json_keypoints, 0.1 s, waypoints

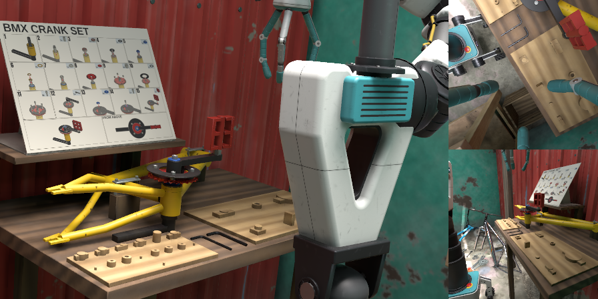R 430 -223 376, 0 0 -100, 62 -78 0, 70, tips 0 -41 199, 36 21 200, -36 21 199. Base. Camera -675 800 531, 76 -61 -22, -60 -79 11
{"arm": {"points": [430.5, -223.5, 496.1, 402.1, -188.1, 376.2, 458.2, -258.9, 376.1], "thumb": [0.0, -41.5, 199.2], "index": [36.0, 20.7, 199.7], "middle": [-36.1, 20.9, 199.5]}, "base": [0.0, 0.0, 0.000]}

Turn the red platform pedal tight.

{"done": true}
